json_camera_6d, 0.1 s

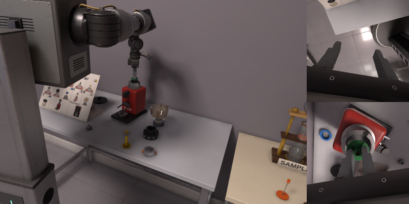R -120 -163 1387, -7 91 42, 9 42 -90, 16. L -685 -214 1214, -6 91 42, 60 37 -71, 66. Base. Camera 703, 6 -91 -42
{"right": {"position": [-0.120, -0.163, 1.387], "rotation": [0.994, 0.023, 0.111, 0.091, 0.423, -0.902], "gripper": 0.016}, "left": {"position": [-0.685, -0.214, 1.214], "rotation": [0.798, -0.208, 0.566, 0.600, 0.367, -0.711], "gripper": 0.066}, "base": [0.000, 0.000, 0.000]}

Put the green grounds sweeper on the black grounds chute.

{"right": {"position": [-0.121, -0.157, 1.390], "rotation": [0.994, 0.022, 0.111, 0.091, 0.423, -0.902], "gripper": 0.000}, "left": {"position": [-0.685, -0.214, 1.213], "rotation": [0.798, -0.208, 0.566, 0.600, 0.367, -0.711], "gripper": 0.066}, "base": [0.000, 0.000, 0.000]}
